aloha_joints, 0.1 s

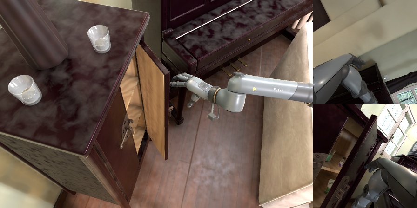R joints -23 89 20 100 -142 29 -115, 584 -534 936, 56 -11 -82, 73 -41 55, 96, tips 17 -13 122, 29 106 123, 6 107 125, -18 107 121. L joints 24 43 -5 139 -160 59 -41, 534 63 1152, 58 -80 16, -82 -55 16, 96, tips 17 13 122, 29 -106 124, 6 -107 125, -18 -107 121. Torso joints 554. Camera 523 3 1735, 16 -49 -86, -96 -27 -2
[0.427, 0.757, -0.089, 2.431, -2.786, 1.025, -0.723, 1.00, 0.017, 0.013, 0.122, 0.029, -0.106, 0.124, 0.006, -0.107, 0.125, -0.018, -0.107, 0.121, -0.400, 1.549, 0.344, 1.749, -2.482, 0.501, -2.002, 1.00, 0.017, -0.013, 0.122, 0.029, 0.106, 0.123, 0.006, 0.107, 0.125, -0.018, 0.107, 0.121, 0.554]

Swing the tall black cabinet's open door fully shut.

[0.427, 0.758, -0.089, 2.430, -2.786, 1.025, -0.723, 1.00, 0.017, 0.013, 0.122, 0.029, -0.106, 0.124, 0.006, -0.107, 0.125, -0.018, -0.107, 0.121, -0.398, 1.550, 0.341, 1.748, -2.482, 0.500, -2.001, 1.00, 0.017, -0.013, 0.122, 0.029, 0.106, 0.124, 0.006, 0.107, 0.125, -0.018, 0.107, 0.121, 0.554]
